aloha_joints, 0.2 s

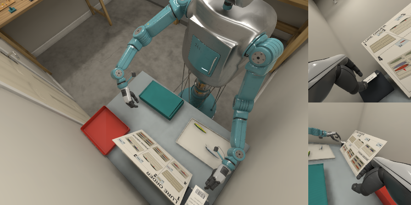R joints 65 22 -65 50 109 -56 -37, 571 -82 138, -24 37 -90, 64 76 14, 8, tips 16 30 124, 15 63 125, 7 44 74. L joints 12 14 34 70 104 -27 -94, 547 515 100, 79 8 -61, -59 -18 -79, 10, tips 16 -29 124, 15 -64 126, 6 -44 74. Torso joints 407. Base. Camera 639 342 1005, -17 -38 -91, -79 60 -11
[0.213, 0.247, 0.591, 1.227, 1.820, -0.466, -1.634, 0.10, 0.016, -0.029, 0.124, 0.015, -0.064, 0.126, 0.006, -0.044, 0.074, 1.138, 0.387, -1.142, 0.878, 1.898, -0.982, -0.638, 0.08, 0.016, 0.030, 0.124, 0.015, 0.063, 0.125, 0.007, 0.044, 0.074, 0.407, 0.000, 0.000, 0.000]

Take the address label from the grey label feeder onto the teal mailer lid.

[0.291, 0.234, 0.619, 1.113, 1.847, -0.503, -1.742, 0.08, 0.016, -0.031, 0.124, 0.016, -0.061, 0.125, 0.006, -0.044, 0.074, 1.137, 0.387, -1.142, 0.879, 1.899, -0.982, -0.638, 0.08, 0.015, 0.030, 0.124, 0.015, 0.063, 0.125, 0.006, 0.044, 0.074, 0.407, 0.000, 0.000, 0.000]
